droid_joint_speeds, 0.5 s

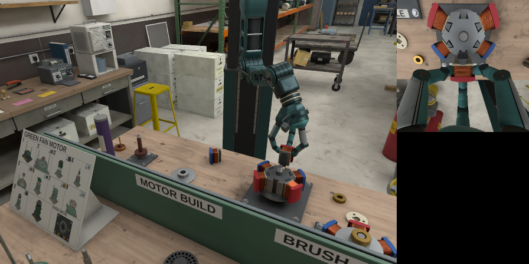R joints -20 -5 113 14 -70 159, 385 134 917, 0 0 -100, -77 -64 0, 25, tips 0 -27 151, 23 13 151, -7 4 151. Torso joints 809. Base. Camera 1159 -12 1383, -87 -17 -47, -17 98 -3

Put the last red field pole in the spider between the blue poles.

[-0.06, -0.06, -0.01, -0.08, 0.15, 0.02, 0.94, 0.000, 0.000, 0.000, 0.000, 0.000, 0.000, 0.000, -0.002, 0.002, 0.000, 0.000, 0.000, 0.000]
